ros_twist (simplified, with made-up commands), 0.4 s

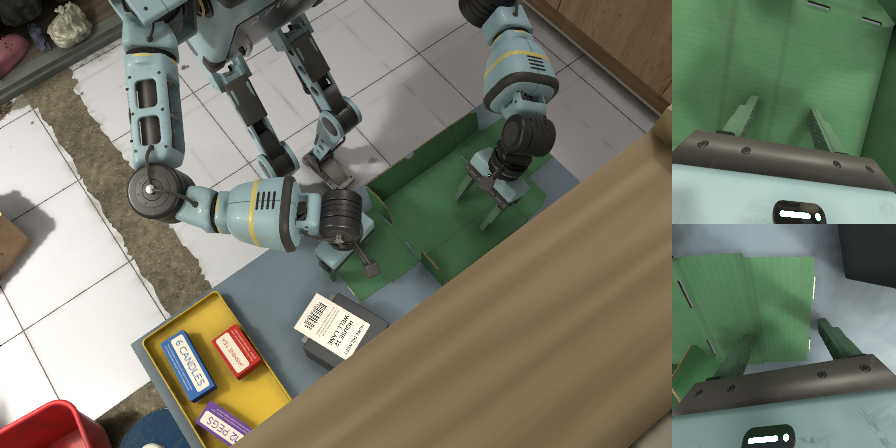R 557 -222 796, -1 4 -100, 14 -99 -4, 90. L 641 34 798, -3 -43 -90, -100 6 0, 69. Base. Camera 914 -464 1914, -35 22 -91, 63 77 -6

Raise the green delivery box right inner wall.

right_twist: {linear: {x: 0.000, y: 0.035, z: -0.015}, angular: {x: 0.00, y: 0.00, z: 0.00}}
right_gripper: {position: 0.089}
left_twist: {linear: {x: 0.000, y: 0.000, z: 0.000}, angular: {x: 0.00, y: 0.00, z: 0.00}}
left_gripper: {position: 0.070}
cmd_vel: {linear: {x: 0.000, y: 0.000}, angular: {z: 0.000}}
